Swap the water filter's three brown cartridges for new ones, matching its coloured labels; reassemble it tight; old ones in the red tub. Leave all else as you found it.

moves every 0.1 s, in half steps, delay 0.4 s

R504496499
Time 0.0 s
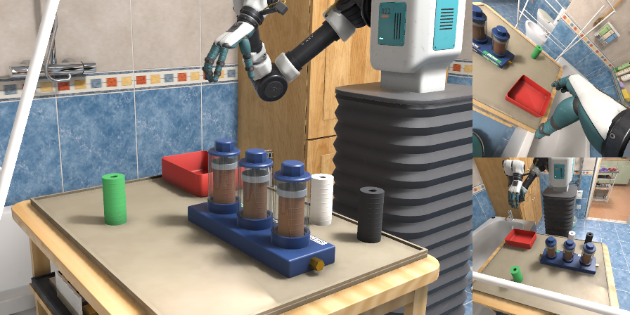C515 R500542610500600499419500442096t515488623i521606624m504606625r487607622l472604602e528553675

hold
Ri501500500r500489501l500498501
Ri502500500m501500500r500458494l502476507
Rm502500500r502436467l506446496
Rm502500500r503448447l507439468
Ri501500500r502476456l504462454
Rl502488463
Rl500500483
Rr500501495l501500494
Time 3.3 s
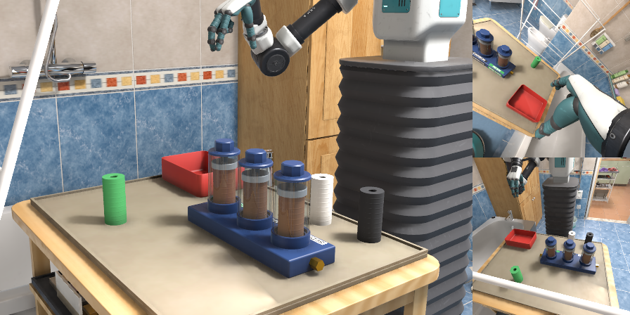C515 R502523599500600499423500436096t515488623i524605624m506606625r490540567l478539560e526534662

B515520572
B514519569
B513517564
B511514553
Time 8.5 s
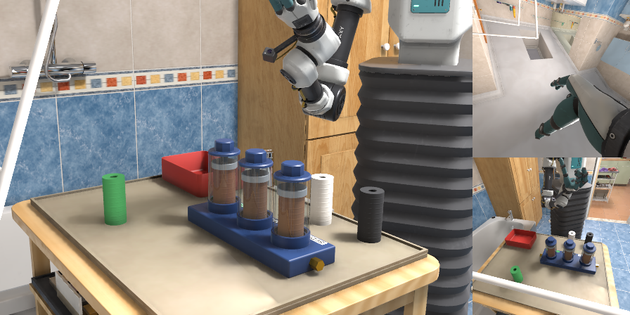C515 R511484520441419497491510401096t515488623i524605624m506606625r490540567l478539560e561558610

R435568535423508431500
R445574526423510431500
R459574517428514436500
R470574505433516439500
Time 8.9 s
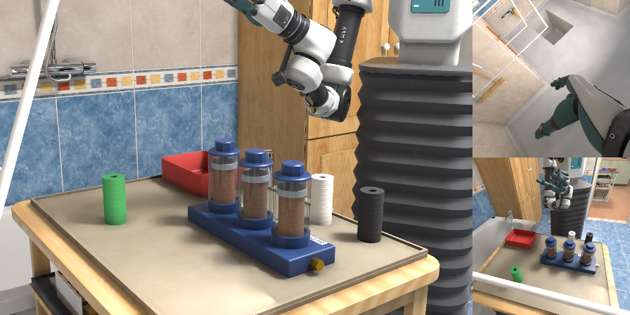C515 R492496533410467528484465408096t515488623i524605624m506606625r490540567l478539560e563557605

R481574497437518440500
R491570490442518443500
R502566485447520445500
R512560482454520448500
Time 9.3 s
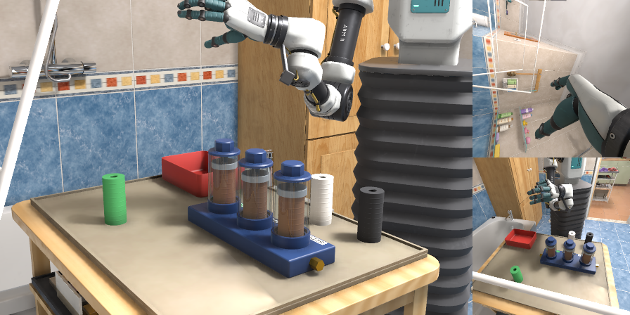C515 R482512538410522537458439433096t515488623i524605624m506606625r490540567l478539560e563556599

R518554481459522451500
R524548480463522454500
R527542477468520456500
R531534478476518461500
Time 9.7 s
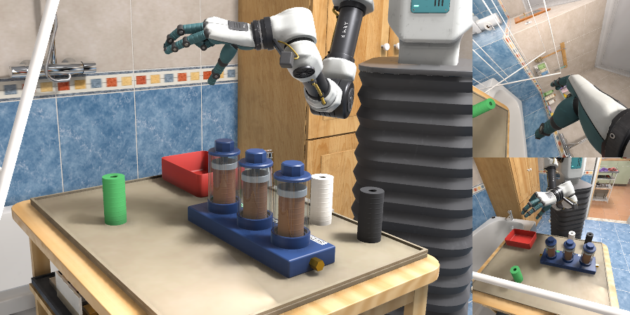C515 R480530536433568528426441466096t515488623i524605624m506606625r490540567l478539560e562552591

R532526479479518466500
R530522482484516469500
R529518484486514470500
R528512487490512476500
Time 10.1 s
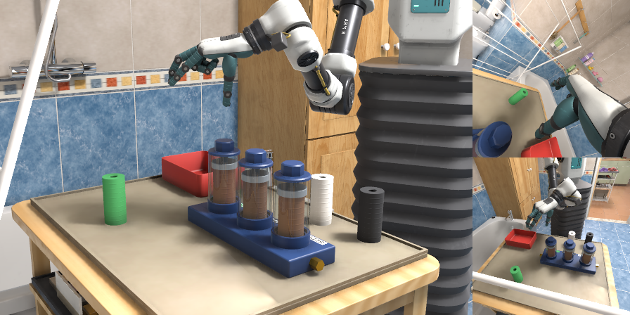C515 R485542531463592514407464491096t515488623i524605624m506606625r490540567l478539560e560549584

R524510490491510480500
R521506493494508483500
R517502494495506487500
R514500497498506492500
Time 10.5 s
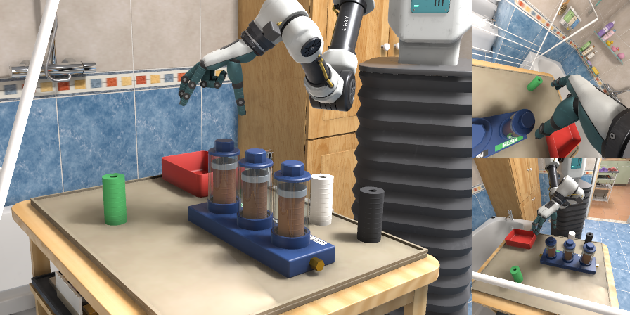C515 R491548527486599505401485506096t515488623i524605624m506606625r490540567l478539560e560546580

R508498498499504496500
hold
hold
hold
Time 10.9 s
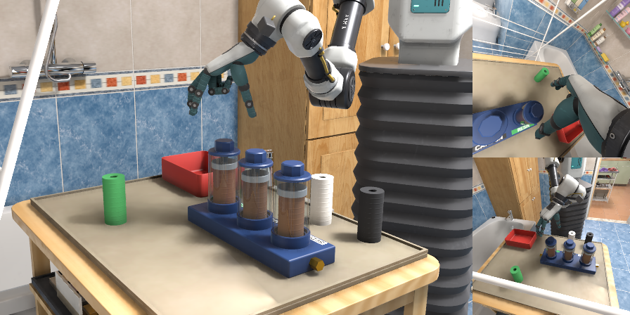C515 R496550525498600501401498512096t515488623i524605624m506606625r490540567l478539560e559545577

hold
R504496501
R505494503
hold
R504494501
hold
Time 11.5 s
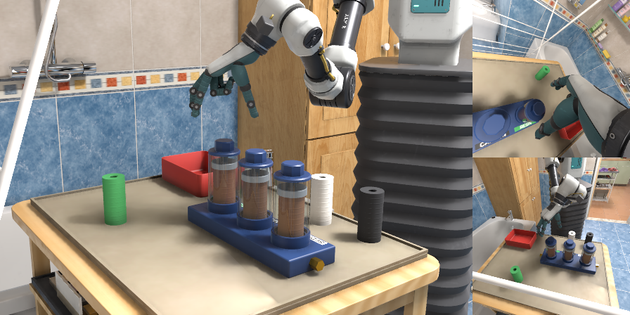C515 R496550524500600500401500514096t515488623i524605624m506606625r490540567l478539560e559544577

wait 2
R501514504t500510501i500486501m500489500
R500530506t500512501i500485501m500488500
R500542506498498500500t500513501i500487500m500488500
R501538504498502500500t500512500i500489500m500488500
R502524501500520500500t500513500i500490500m500488500
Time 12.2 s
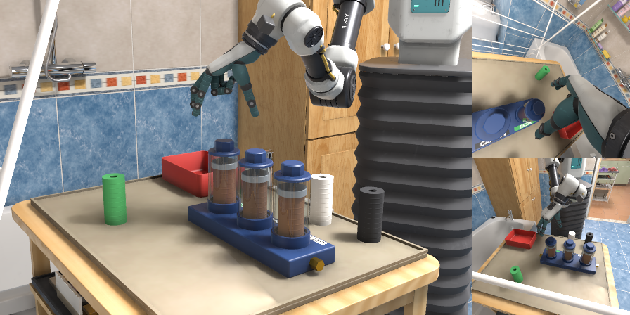C515 R497550524500600500401500514096t515488623i524605624m506606625r490540567l478539560e560544577

R504508499500540500500t500511500i500495500m500489500
R504498499500548500500t500505500i500496500m500495500
R502496501500546500500t500499500i500499500m500499500
R502496501500530502500t501513499i500491500m500494499r500500498l501500498
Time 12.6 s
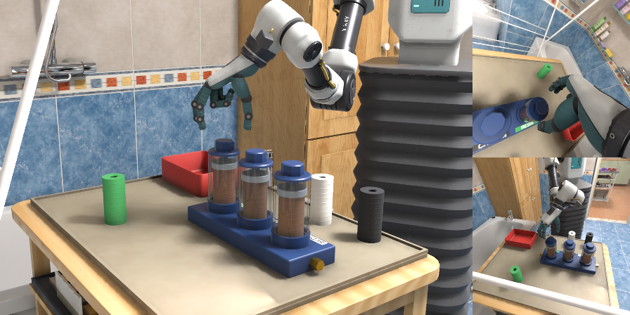C515 R496558525500600500401500515068t515505624i524586625m506589625r490540567l478539560e561547580

Rt500502500i500499500m500498500r500500499l501500500
Rt501516498i499493499m500491498r500500498l501500499
Rt499495500i500504500m500502500r500500501l500500501
hold
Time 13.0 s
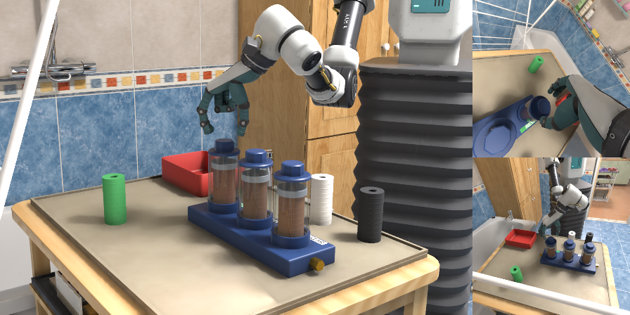C515 R496559525500600500410500545055t515511624i524581626m506582625r490540567l478539560e560543575

Rr500500501
hold
R502504501500506500500
R502514501500512500500t500506500i500495500m500496500
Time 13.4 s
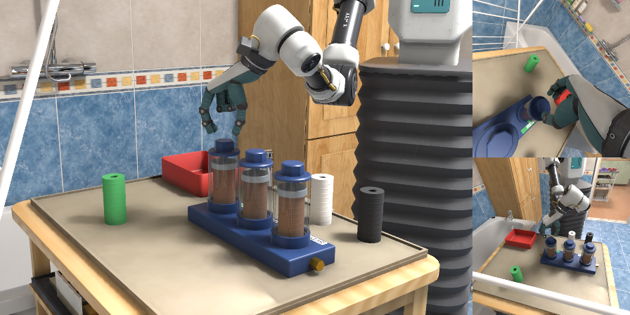C515 R496559525499600500412500547042t515520624i523577625m506577624r490540566l479539559e560543574

R502524500500518500500
R502526500500520500500i500495500m500496500
R502522500500518500500t500504500i500495500m500496500
R502514501500514500500t500503500i500494500m500496500
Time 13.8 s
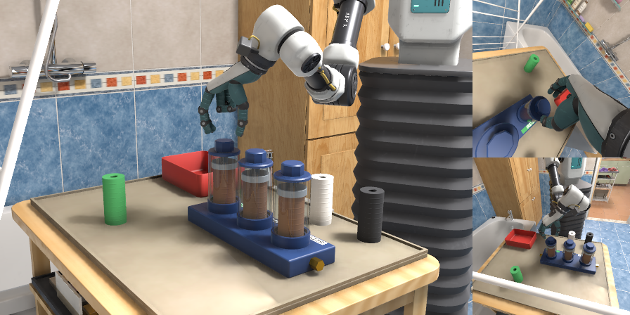C515 R496560525500600500413500549051t515514624i524580626m506580625r490540566l479539560e560543574

R502506501t500503500i500494500m500496500
Rt500504500i500494500m500496500
Ri500499499m500496500
Rt501500500i500498499m500501500
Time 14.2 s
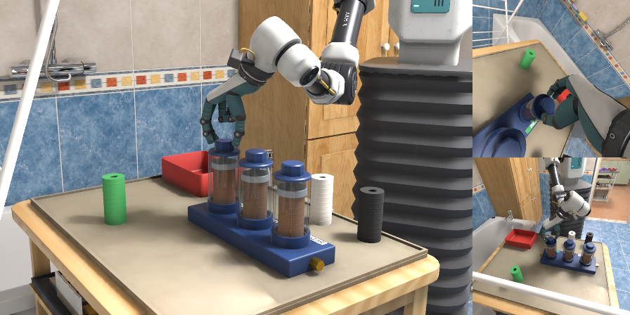C515 R496565525500600500419500558040t515520624i524575626m506576625r490540566l479539560e559542573

R504498501t501513497i499492498m500495498r500500499l500500499
Rt503528491i498484496m500488495r500500497l501500497
Rt502528491i498484496m500487496
R504498501t502527491i498483495r500500497l501501497
Ri498483496r500500497l501501497
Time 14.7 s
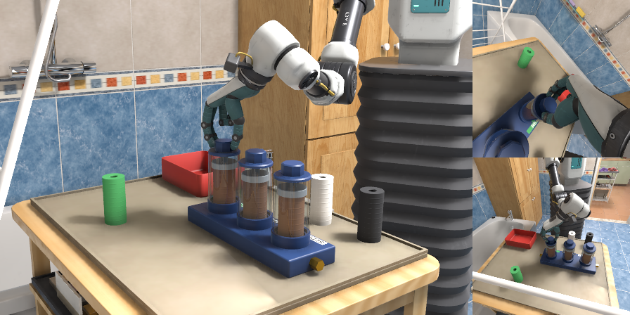C515 R496566525500600500421500561033t515522624i524570625m506572625r490540566l478539560e559541573

Rt503530490i498481495m500486496
Rt503534487i497479494m500484494r500500497l500500498
Rt504537484i497477492m499483493r500500497l500500498
Rt504538484l500500498
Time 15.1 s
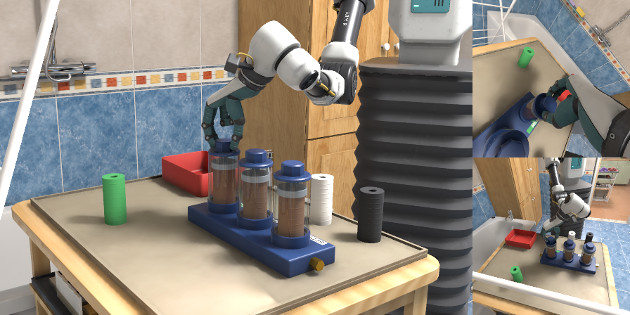C515 R496566525500600500421500561030t515524624i524570625m506570624r490540562l479540556e559542573

R504498499498494500500t506546477i496472490m499478491r500501497l500501498
R504498501498482500500t506548475i496471489m500477490
R502498501500464498500t506550473i495468488m500475489l500501499
R502498500500442498500r500501499l500501499
R501498498500422500500
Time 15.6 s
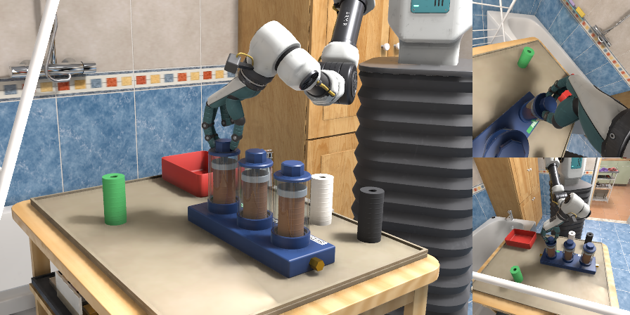C515 R496566525500600500421500561030t515525624i525569625m505569624r490540559l479540553e559542573

R502498500498402500500t502550472i488475489m501475488r500501499
R502498500498388500500
R502498500500382500500
R502498500500382500500
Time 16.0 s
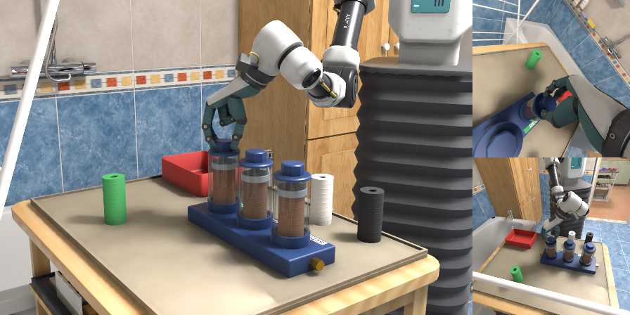C515 R497566525500600500409500542025t519526624i532564625m504569624r490541557l478541552e561545577

R500496502500382500500t512549472m497471487r499501499
R500496502498386500500t515549472i487478489
R500496500498386500500
R500498500500388498500
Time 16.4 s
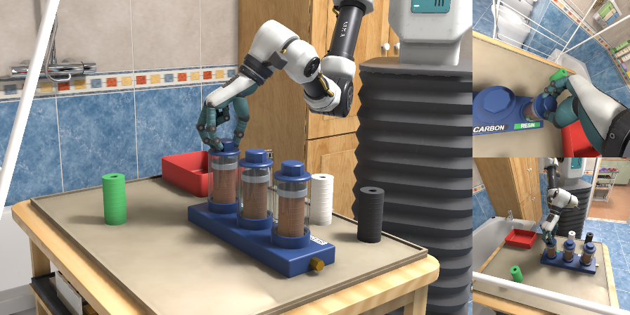C515 R497566525500600500407501462024t510527623i533560624m508572625r490542556l478542551e557553597

R500498498500388498500t515550472i488475488
R501498498500386498500
R501498498500384500500t515550471i489473487
R501498498500384500500
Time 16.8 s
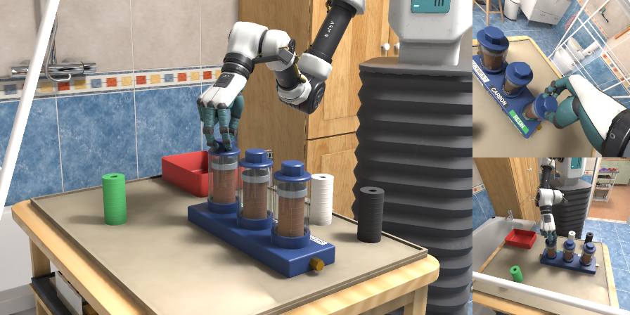C515 R497566525500600500453500412025t510526623i531561624m508571625r490543556l478542551e543551610

R501498498500384500500
R500498498500394498500i495471487m497475489
R502496501500416498500
R503496503500442500500t497534487i498482494m500487495
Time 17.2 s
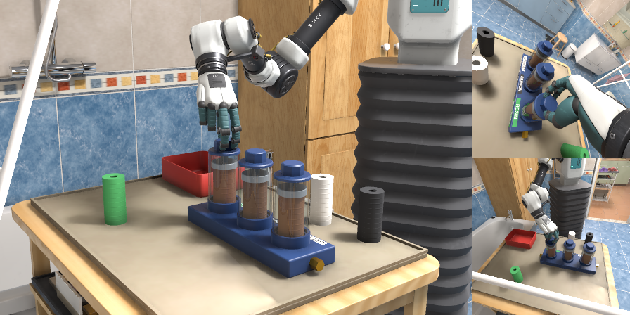C515 R497566525500600501529501404026t514526624i530564625m507571625r490543556l478542551e527540612

Rt495504499i501497499m503500499
R501496504t494496501i501501500m504505501
R501496504500504500500t495495500i501503500m502506500
R503496503500516500500t495491500i500507500m502509500r500499501l500499501
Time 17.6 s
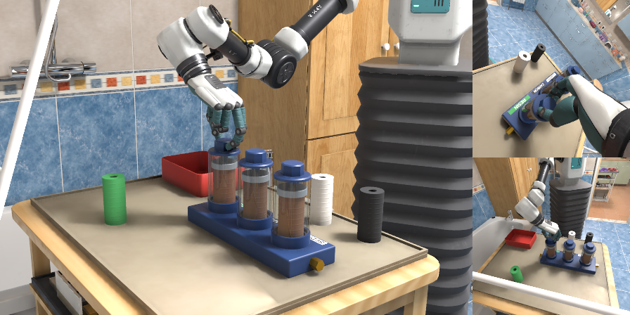C515 R497566524500600500585500447023t530527623i522566625m503564624r490543556l478542551e525532593

R502498501500538500500t491488500i500512499m501514500r500499502
R502498501500562500500t491492501i501509500m500511501r500498506l501498505
R502496501500590500500t493498501i501504500m499503501r500499504l501499504
R504496501500608500500
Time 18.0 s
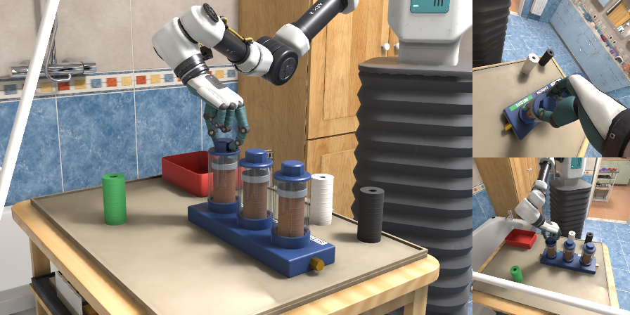C515 R497566525500600500590500456032t526522624i523570626m507570624r490543556l478542551e525531591

R504496501500614500500t498502500r500500502l501499503
R504496499498614500500
R506496499498614500500r500500502l501499503
R504496499500612500500r500500502l500500502
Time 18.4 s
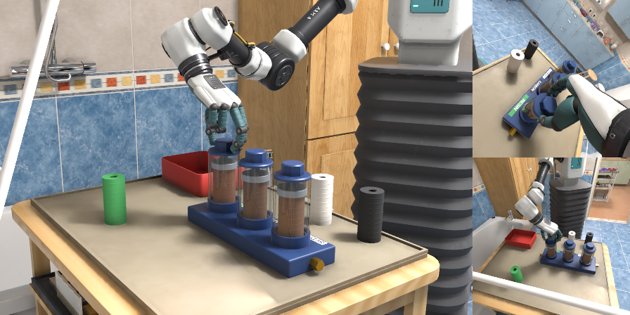C515 R496566525500600501558501419051t517513625i524579625m507580625r490541561l478540555e525538608

R501496498500612500500r500500502
R501498498500612502500r500500502
R504500499502614501500r500500502
R504500501502616500500
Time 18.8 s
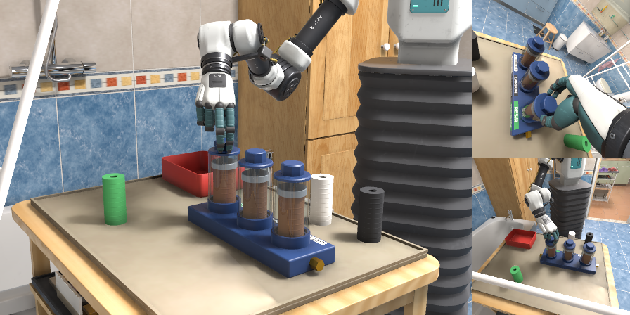C515 R497566525501600500483500401049t515515625i524579625m506579625r490541563l479538558e536547614

R504498499502620500500
R504498499504620499500t500505500i500495500m500495500
R504498499504620499500
R504496499504618501500t500505500i500495500m500495500
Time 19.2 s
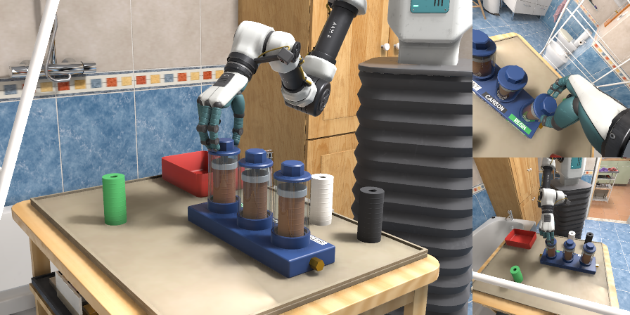C515 R496566525501600499419500441048t515515625i524579625m506579625r490541566l479539559e555553599

R504496499502596501500t500504500i500495500m500495500
R504496499502572501500t500504500i500495500m500495500
R503496503502542500500t500504500
Rt501517496i499492498m500492497r500500499
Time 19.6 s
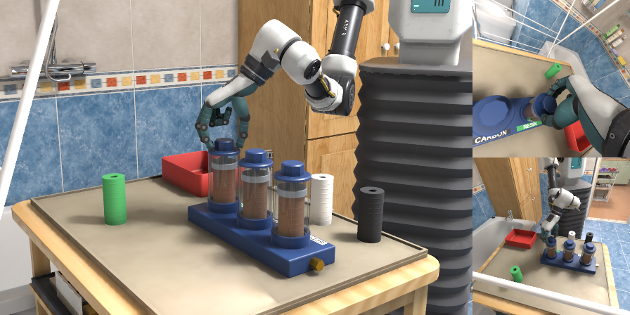C515 R496566525501600498401501510042t515518625i524575626m506575625r490541566l479539559e562549585

R504496501500504500500t503536487i498483495m499483493r500500497l501501498
R504496501t504537485i497482494m499483492
Rt503532488i498483495m499484494r500500497l501501497
R503494503500488500500t502524493i498487497m500487496r500500497
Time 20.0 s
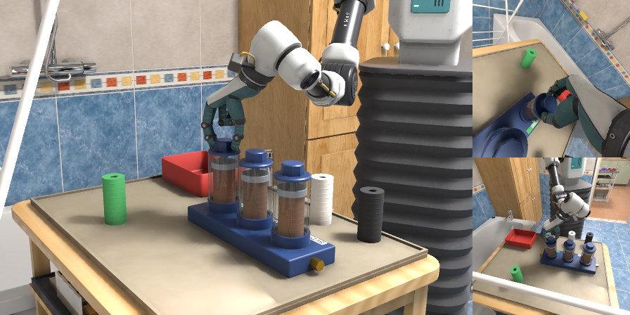C515 R496566525499600500419500559034t515521625i524570626m506571626r490541566l479539559e560542574

R503494503500466500500t501523493i498488497m500488496l500500498
R502494501500438500500t500516496i498491498m500491498r500500497l500500498
R502496501500410500500t499511498i499494499m500494499l500500498
R502496501500390500500t499509498m500495499r500501497l500501498
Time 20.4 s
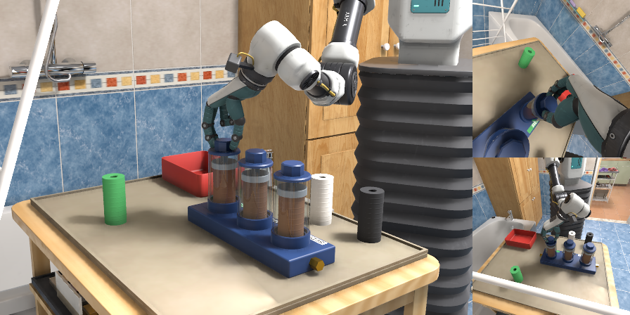C515 R496566525499600500420500560030t516525624i524569625m506570625r490541563l479540557e560542573

R502496501500382500500t499508498i500495499r500501497l500501498
R502496501500380500500t498507498i499496499m501496498l500501498
R502496501498380500500r500501499
R504496501498382500500t499512498i499494499m500495499
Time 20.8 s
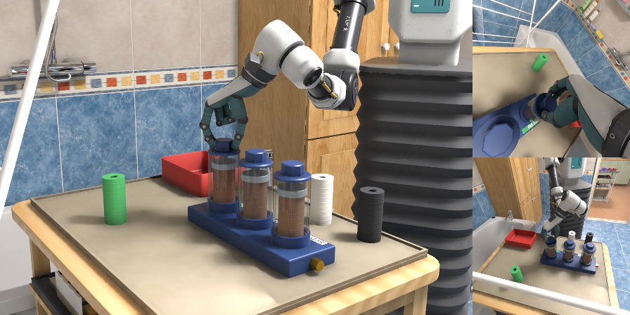C515 R496566525500600500403500526031t516524624i524570625m506570625r490541560l479540554e562547581

R504494501500386498500t500520496i499491498m500492498
R504494501500390498500t501530491i498486496m499486495
R502496500500388498500i498485496r500501499
R502496500500386498500t500522493i499489497m500489496l500501499
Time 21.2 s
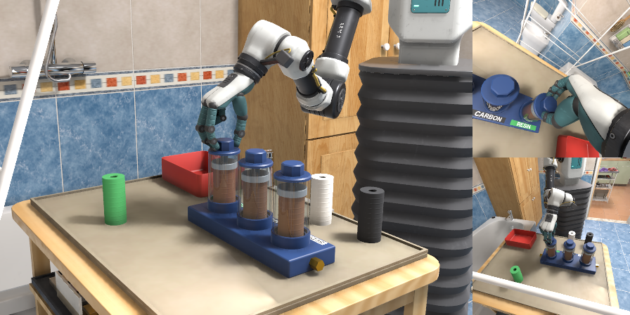C515 R496566525500600500415500447032t516522624i524569625m506570625r490542557l478541552e555553598

R502496500500388498500t500515496i499492498m500492498
R502496500500388498500t499510498i499495499m501495499r499501499
R502496500500384498500t499508498i499496499m500496499
R502494500500384498500
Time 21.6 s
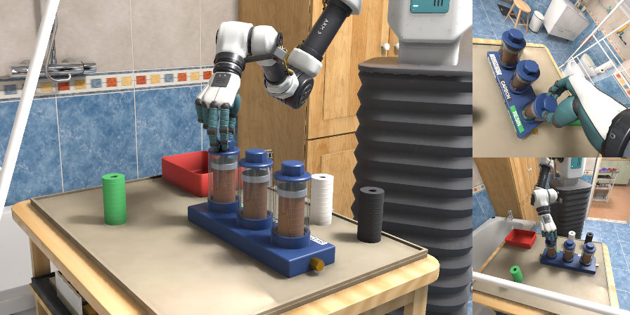C515 R497566525500600501478501403030t516524624i524569625m506569625r490542557l478541552e536547613

R504494499500402498500
R504494499500428498500i500497500
R504494499500462500500t500503500i500499500m500499500
R504494499500494500500t500499500i500501500m500501500
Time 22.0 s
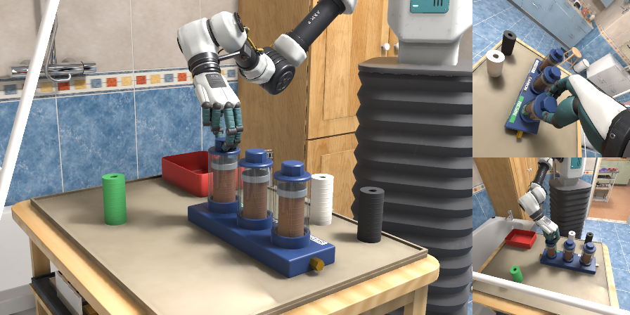C515 R496565525500600501561501421032t515522624i524569625m506570625r489543556l478542551e524535601

R504496499500524500500t499497500i500503500m500504500
R502496501500550500500t499496500i500506500m500506500
R503498503502582501500t499494500i500508500m500508500r500498503l501498503
R503498503502604501500r500499503l500499503
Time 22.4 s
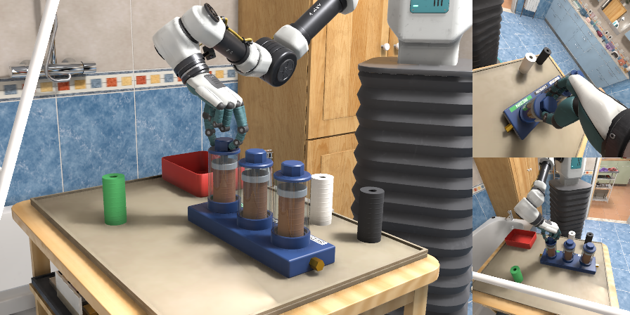C515 R496565525500600500588500453032t516522624i524569626m506569625r489543556l478542551e525531591

R502498501500612500500t500498500r500499505l500499504
R502496501498614500500r500499503l500499502
R504496499498614500500r501497504l501498504
R506496499498612500500r501498504
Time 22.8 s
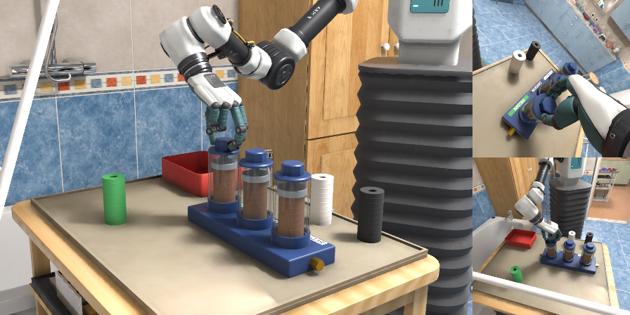C515 R496565525500600501569500428043t515517625i524575626m506575626r489543557l478542551e524535601

R504498499500612500500r500499504l501499503
R502498500502610500500r500500502
R502498500502614500500r500501502l500500502
R502500500502614501500
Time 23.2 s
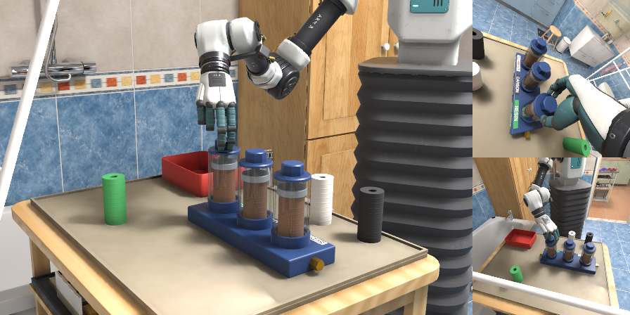C515 R496565525500600500499500400048t515515625i524578625m506578625r490541562l478540556e531544614

R504500499502616501500
R504498499504620501500t500502500i500499500m500499500
R504498499504620499500t500505500i500495500m500495500
R504498499502620500500t500506500
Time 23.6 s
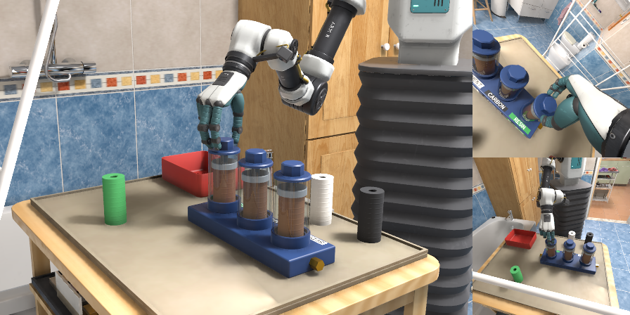C515 R496565525501600498422500437048t515515625i524578625m506578625r490540566l479539559e554553600

R504498499502602500500t500505500i500495500m500495500
R504496501504578499500t500505500i500495500m500495500
R504496501502546500500t500505500m500495500
R505494503502516500500t501514497i499493499m500493498r500500499l501501499
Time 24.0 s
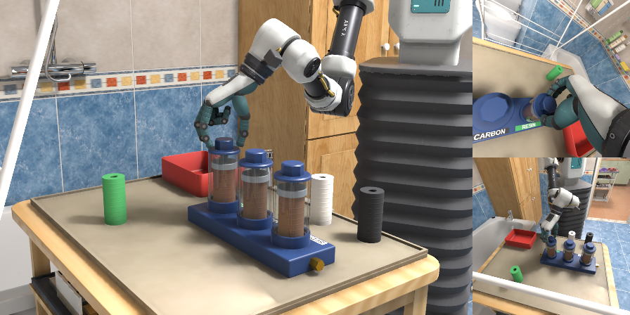C515 R496565525500600498401501514043t515518625i524575625m506576625r490541566l478539560e562548582

R505496503500486500500t503532489i498485496m500485494r500500497l501500497
R504496501500460500500t504539484i497480494m499481492
R504494501500432500500t503534486i497482494m499483493r500500497l501500497
R502494501500406500500t502531489r500500497l501500497
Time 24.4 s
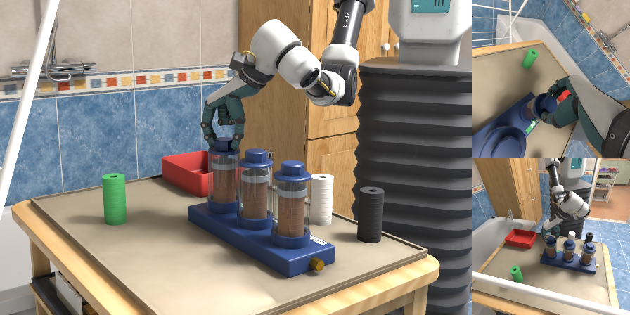C515 R496565525500600499418500557034t515522625i524571626m506571626r490541566l478539560e560542574

R503494503500388500500t500524492i499486496m501486495
R502494501500380500500t499518495i499489498m501490497r500500497l500500498
R502494501498382500500t498513496i499492498m501492498r499500497l500500498
R502494501498382500500t497510498i499494499m500494499l500500498
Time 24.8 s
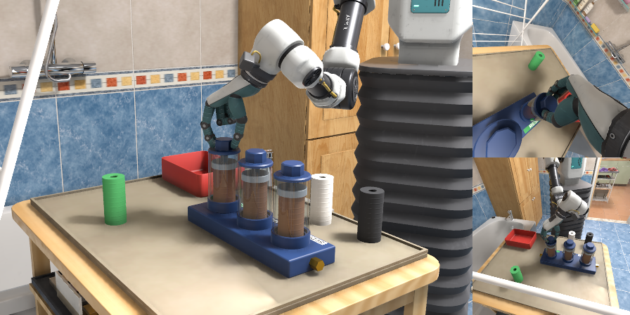C515 R497565525500600500407501536029t517526624i524570625m505570625r490540563l479539557e561546579

R502494501498386500500t497506499i500496499m500496499r500501497l500501498
R502494500500390500500r500501498l500501499
R502496500500390500500
R504496501498388499500t498509498r499502500l500501500
